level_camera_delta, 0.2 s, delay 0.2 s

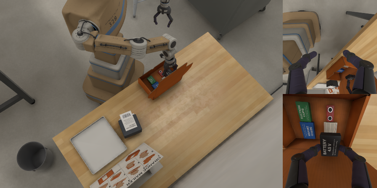R 227 1493 697, 13 98 -17, 79 0 62, 42, tips 0 -30 146, 0 29 147. L 184 1456 1060, 0 95 -31, 94 -10 -31, 69, tips 0 43 146, 0 -43 146. Base. Camera 1613, 2 94 35, 100 -3 0

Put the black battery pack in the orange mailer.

R500516500500500500485t500514496i500479494 L500500500500500500501t500500500i500500500 B500500500
